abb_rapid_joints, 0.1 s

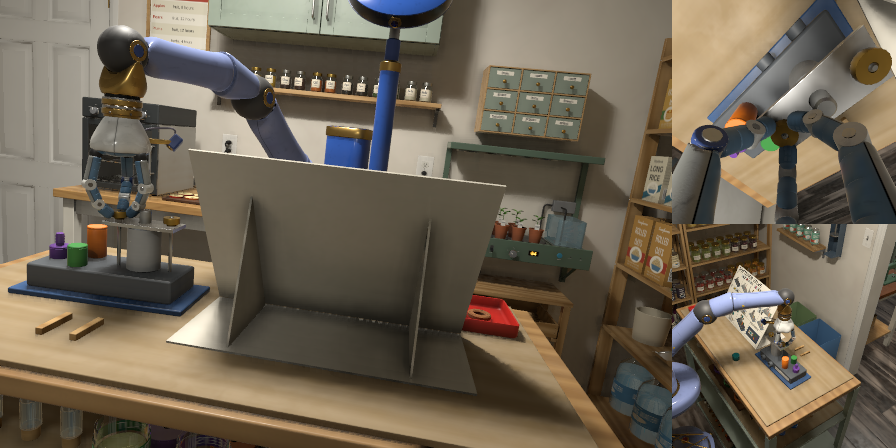R joints 3 40 3 51 -2 89 -40, 627 -12 157, 0 0 -100, 77 64 0, 20, tips 0 -17 146, 17 2 146, -14 13 147. Torso joints 500. Base. Camera 1144 658 313, -87 -45 -18, -47 88 11
MoveAbsJ [2.6,39.9,2.9,50.8,-1.8,89.3,-40.0], vmax, fine, tool0;
g_MoveTo 19.8;
Set_thumb [0.0,-17.3,145.9];
Set_index [17.4,2.0,146.1];
Set_middle [-14.1,12.7,147.0];
Set_torso [499.9];
Set_base [0.0,0.0,0.0];

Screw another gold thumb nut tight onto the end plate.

MoveAbsJ [-0.2,40.0,-2.6,50.7,1.2,89.2,-12.3], vmax, fine, tool0;
g_MoveTo 5.2;
Set_thumb [0.0,-10.8,143.0];
Set_index [2.3,7.2,141.2];
Set_middle [-5.3,-0.5,140.0];
Set_base [0.2,0.0,0.0];
